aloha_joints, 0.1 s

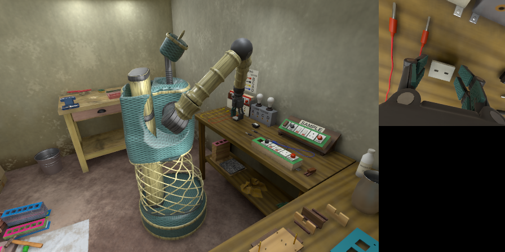R joints 135 -6 50 107 -43 -46 49, 563 203 776, 0 0 -100, 45 -89 0, 72. Torso joints 425. Base. Camera 87 -1261 1444, 5 89 -44, 100 -8 -4
[2.363, -0.099, 0.869, 1.875, -0.751, -0.801, 0.849, 0.64, 0.425, 0.000, 0.000, 0.000]

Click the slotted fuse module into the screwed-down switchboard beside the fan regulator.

[2.363, -0.099, 0.869, 1.875, -0.751, -0.801, 0.849, 0.34, 0.425, 0.000, 0.000, 0.000]
